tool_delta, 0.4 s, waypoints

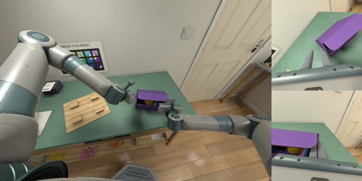R 220 559 457, 10 40 91, 99 3 -12, 2. L -34 499 455, 23 70 68, 78 28 -55, 30. Base. Head 9 46. Camera 663, 0 72 69, 100 0 0

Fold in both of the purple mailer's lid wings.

R499500500500499500498 L524500477484484536507 E499500
